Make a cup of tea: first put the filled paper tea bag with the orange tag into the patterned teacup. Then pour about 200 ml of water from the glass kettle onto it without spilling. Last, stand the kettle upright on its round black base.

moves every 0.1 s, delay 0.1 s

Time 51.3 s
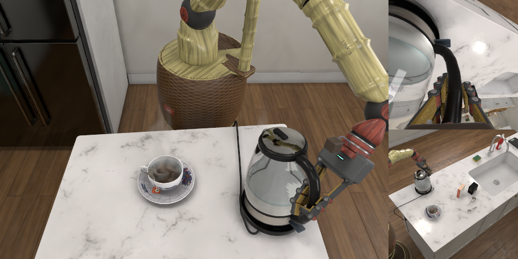C545 R561657342445574461546488412017e548559451

R503509497507499503500
R502506499506500503500
R501503500504500502500
R501501501503500502500
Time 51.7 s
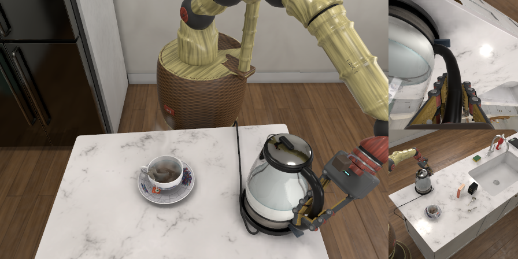C545 R562663339442575469547499412017e551568446

hold
R499498503
hold
hold
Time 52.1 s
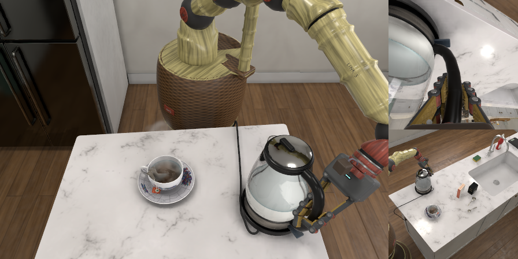C545 R562663339442576470547500412017e552570444

R499500503496500501529
hold
R500499504
hold
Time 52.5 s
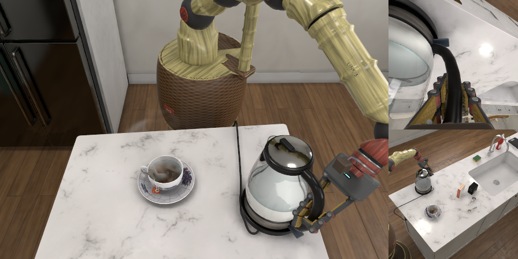C545 R562663338442575468547498412017e552569445

hold
hold
hold
hold
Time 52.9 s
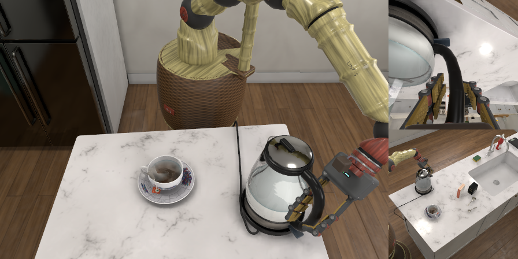C545 R562663339442574467547498412045e552569445

hold
hold
R499499502
R500499500498501501500
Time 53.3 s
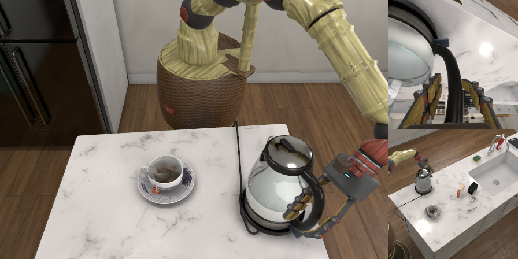C545 R562664339441574467547498412052e552570445

R501499499497502501500
R502499498496503501500
R502498498
hold
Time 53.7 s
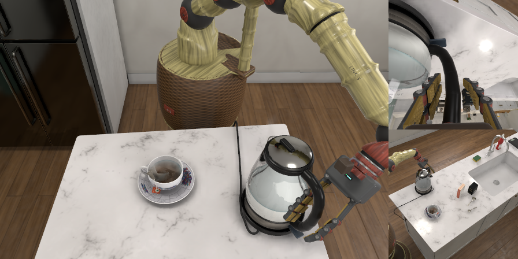C545 R563664338440572467545496411053e553572444

hold
hold
hold
R501496503
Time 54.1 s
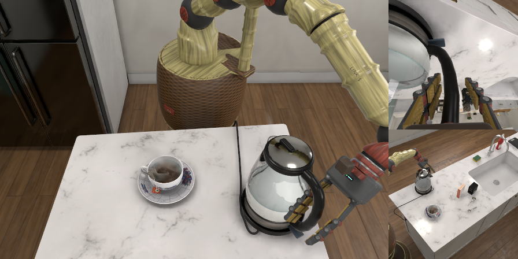C545 R563664337439572466544495410054e554572444

R504493504
R508488506
R511484508
R514480510
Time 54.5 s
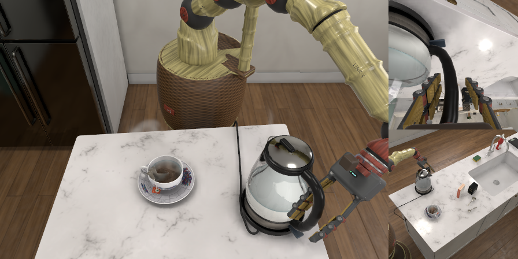C545 R565661338439572466544495410054e554571445

R516478511
R518477511
R518477510
R520475510
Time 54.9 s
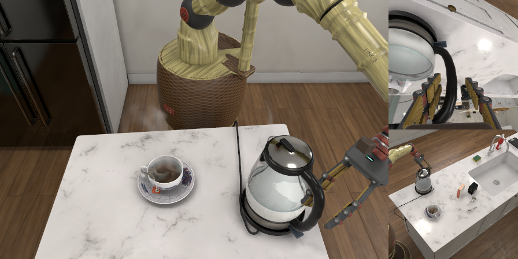C545 R572653342439572466544495410054e557568448

R523473510
R521476508
R511485505
hold
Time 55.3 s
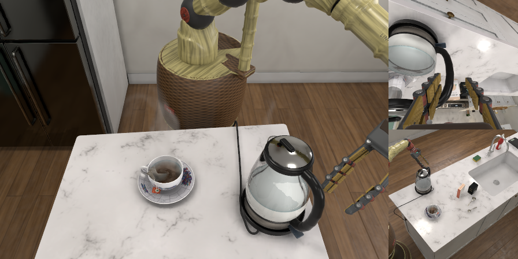C545 R581644345439572466544495410054e560568451

R499498501
hold
hold
R503497503500500499500
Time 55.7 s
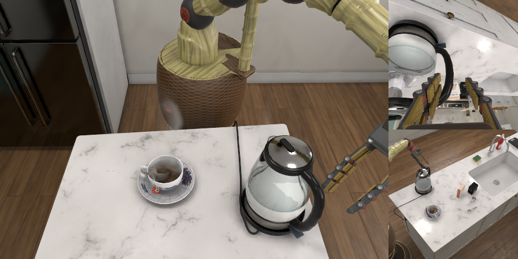C545 R581643345439572466544495410054e560568451

R506496502500500497500
R510495502501499494500
R514495502503498492500
R519493503504498489500
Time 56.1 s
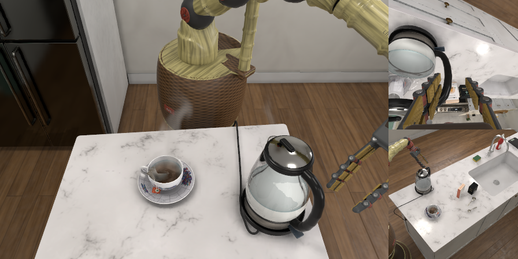C545 R585643345444576467545494411054e560567451

R522493503504498488500
R521493502503498488500
R517494502503498490500
R512495502502498493500
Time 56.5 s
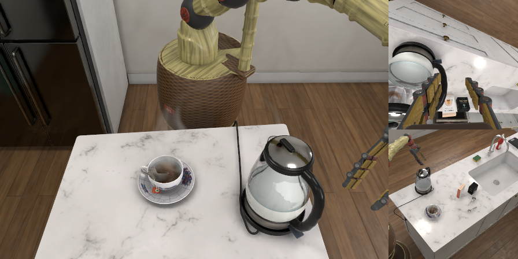C545 R593641346458586470546492411054e560566451

R507497503502499495500
R503498503
hold
hold
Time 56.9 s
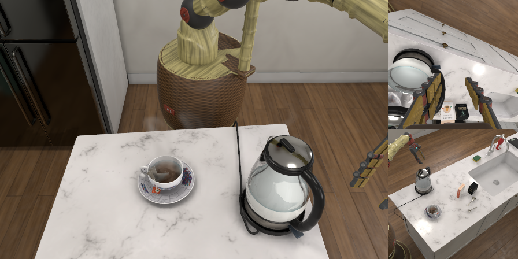C545 R596640346463589472546491412054e559566450

hold
hold
hold
hold
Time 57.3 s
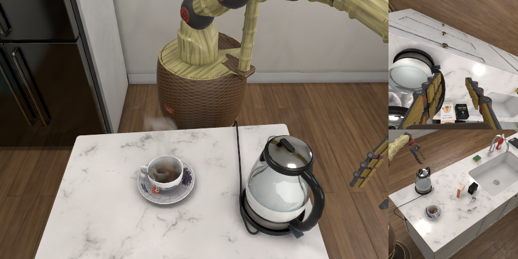C545 R596640346463589472546491412054e559566450

hold
hold
hold
hold
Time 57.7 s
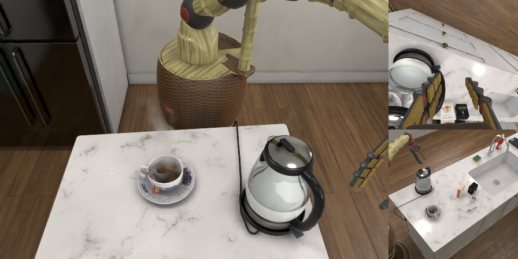C545 R596640346463589472546491412054e559566450

hold
hold
hold
hold
